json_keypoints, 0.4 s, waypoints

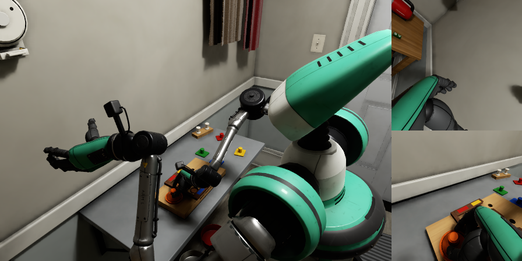R 483 87 68, 40 41 -82, 71 -70 0, 19, tips 15 23 124, 15 70 125, 6 44 68, -10 41 62, -22 40 55. L 493 396 456, 99 -14 -4, -12 -93 35, 96, tips 15 12 123, 21 -106 124, 4 -106 125, -13 -107 122, -28 -104 102. Base. Camera -78 595 771, 57 -65 -50, -76 -65 -1
{"right": {"points": [434.6, 37.6, 166.3, 468.6, 100.4, 67.9, 496.4, 73.2, 67.9], "thumb": [14.6, 23.2, 123.9], "index": [15.2, 70.1, 125.1], "middle": [6.3, 43.9, 68.1], "ring": [-9.5, 41.0, 61.7], "little": [-21.5, 39.7, 55.3]}, "left": {"points": [374.0, 413.3, 460.4, 485.7, 342.3, 476.0, 499.7, 450.2, 435.7], "thumb": [15.0, 12.0, 123.1], "index": [21.1, -105.6, 124.2], "middle": [4.0, -106.2, 125.3], "ring": [-12.6, -106.9, 121.5], "little": [-28.1, -104.4, 102.2]}, "base": [0.0, 0.0, 0.000]}

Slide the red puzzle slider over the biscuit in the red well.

{"right": {"points": [440.7, 11.7, 194.3, 475.0, 74.4, 95.9, 502.7, 47.1, 95.9], "thumb": [14.7, 22.6, 124.3], "index": [15.2, 70.3, 125.1], "middle": [6.3, 43.7, 73.4], "ring": [-9.7, 40.9, 64.9], "little": [-21.5, 39.6, 58.0]}, "left": {"points": [373.8, 413.2, 460.5, 485.5, 342.2, 476.2, 499.5, 450.1, 435.9]}, "base": [0.0, 0.4, 0.000]}
